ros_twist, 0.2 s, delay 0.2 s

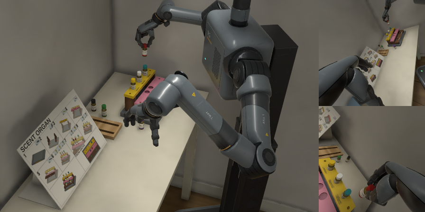R 285 -562 287, 0 -1 -100, 98 -17 0, 13, tips 17 31 123, 25 60 125, 6 60 125, -14 43 56. L 431 302 453, 1 0 -100, -36 93 -1, 96, tips 17 13 122, 29 -106 123, 6 -107 125, -18 -107 121. Base. Camera 619 1311 1308, -18 -79 -59, -98 19 4

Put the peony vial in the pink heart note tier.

right_twist: {linear: {x: -0.026, y: 0.162, z: -0.104}, angular: {x: -0.01, y: -0.01, z: 1.26}}
right_gripper: {position: 0.000}
right_thumb: {thumb_x: 0.000, thumb_y: 0.000, thumb_z: 0.000}
right_index: {index_x: 0.000, index_y: 0.000, index_z: 0.000}
right_middle: {middle_x: 0.000, middle_y: 0.000, middle_z: 0.000}
right_ring: {ring_x: 0.000, ring_y: 0.000, ring_z: 0.000}
left_twist: {linear: {x: 0.000, y: 0.000, z: 0.000}, angular: {x: 0.00, y: 0.00, z: 0.00}}
left_gripper: {position: 0.096}
left_thumb: {thumb_x: 0.000, thumb_y: 0.000, thumb_z: 0.000}
left_index: {index_x: 0.000, index_y: 0.000, index_z: 0.000}
left_middle: {middle_x: 0.000, middle_y: 0.000, middle_z: 0.000}
left_ring: {ring_x: 0.000, ring_y: 0.000, ring_z: 0.000}
cmd_vel: {linear: {x: 0.000, y: 0.000}, angular: {z: 0.00}}
